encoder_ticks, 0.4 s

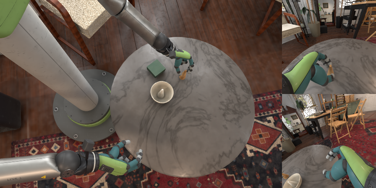R joints -24 33 -16 96 -16 -6 106, 391 -244 234, 39 65 -65, 86 -52 0, 38, tips 15 20 124, 24 73 125, 6 73 125, -10 40 66, -21 39 60. L joints 19 -2 5 24 -36 6 75, 551 164 60, 30 -47 -83, -84 -54 0, 26, tips 15 -27 124, 24 -68 125, 6 -68 125, -10 -40 66, -21 -39 59. Camera 420 -251 930, -6 28 -96, 98 21 0
1773,2426,1863,3143,1862,1976,3251,38,15,20,124,24,73,125,6,73,125,-10,40,66,-21,39,60,2270,2021,2106,2322,1640,2113,2907,26,15,-27,124,24,-68,125,6,-68,125,-10,-40,66,-21,-39,59

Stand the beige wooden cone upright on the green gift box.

1773,2426,1863,3143,1862,1976,3251,38,15,20,124,24,73,125,6,73,125,-10,40,66,-21,39,60,2269,2021,2105,2325,1641,2111,2908,22,15,-30,124,24,-65,125,7,-66,124,-10,-40,66,-21,-40,60
